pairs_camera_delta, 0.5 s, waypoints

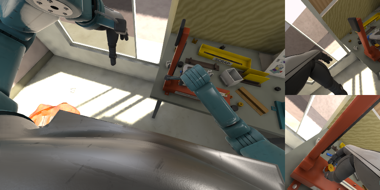R 209 -80 568, 4 36 93, 41 -86 31, 25, tips 14 24 124, 24 63 126, 7 64 125. L -77 -155 354, 0 43 90, -24 88 -42, 96, tips 15 12 123, 21 -106 124, 4 -106 125. Base. Camera 1360, 0 -43 -90

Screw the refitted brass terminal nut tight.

R: position x=-1 y=+2 z=-1 rotation rx=+4.2 ry=-27.7 rz=-55.7 grip=+7 thumb thumb_x=+1 thumb_y=-1 thumb_z=+0 index index_x=+0 index_y=+7 index_z=+0 middle middle_x=+0 middle_y=+6 middle_z=+0 | L: position x=+0 y=+0 z=+0 rotation rx=+0.1 ry=+0.0 rz=-0.1 | base forward=+0 left=+0 turn_left=+0.0
